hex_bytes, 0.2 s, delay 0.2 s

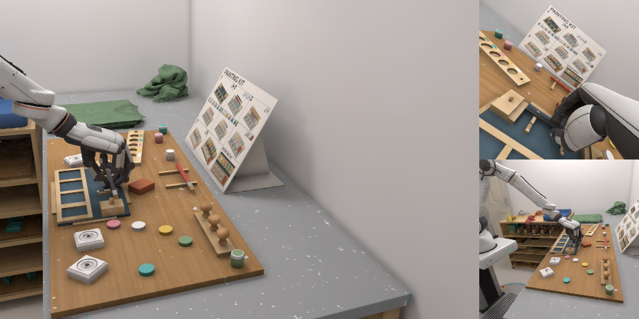R -325 570 1140, 11 99 5, 92 -12 37, 8, tips 22 52 176, 34 81 177, 9 81 177, -14 60 79, -31 60 72. Base. Camera 1416, 2 40 92, 100 -4 0

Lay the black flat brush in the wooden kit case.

800800800800800800EA68007EF80280F822807802815802800800800800800800800800800
